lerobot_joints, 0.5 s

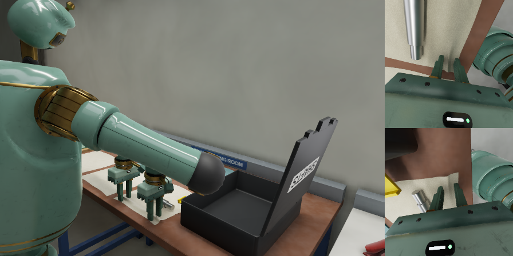R joints 63 57 -88 130 88 -98 15, 324 -219 13, 0 1 -100, -100 0 0, 25. L joints 66 5 -91 101 96 -113 43, 328 -47 13, 0 1 -100, -100 0 0, 25. Torso joints 328. Base. Camera -203 -805 509, 75 62 -24, 65 -76 4
{"right_j1.pos": 62.5, "right_j2.pos": 56.7, "right_j3.pos": -87.5, "right_j4.pos": 129.7, "right_j5.pos": 88.4, "right_j6.pos": -98.1, "right_j7.pos": 14.5, "right_grip.pos": 23, "left_j1.pos": 66.4, "left_j2.pos": 5.2, "left_j3.pos": -91.3, "left_j4.pos": 101.4, "left_j5.pos": 96.4, "left_j6.pos": -113.2, "left_j7.pos": 43.1, "left_grip.pos": 23, "t1.pos": 328.0, "forward.pos": 0.0, "left.pos": 0.0, "turn_left.pos": 0.0}

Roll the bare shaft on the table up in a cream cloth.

{"right_j1.pos": 62.7, "right_j2.pos": 56.2, "right_j3.pos": -87.2, "right_j4.pos": 128.0, "right_j5.pos": 88.8, "right_j6.pos": -97.7, "right_j7.pos": 13.4, "right_grip.pos": 11, "left_j1.pos": 66.3, "left_j2.pos": 5.3, "left_j3.pos": -90.9, "left_j4.pos": 100.3, "left_j5.pos": 95.7, "left_j6.pos": -112.7, "left_j7.pos": 41.4, "left_grip.pos": 11, "t1.pos": 327.7, "forward.pos": 0.0, "left.pos": 0.1, "turn_left.pos": 0.0}
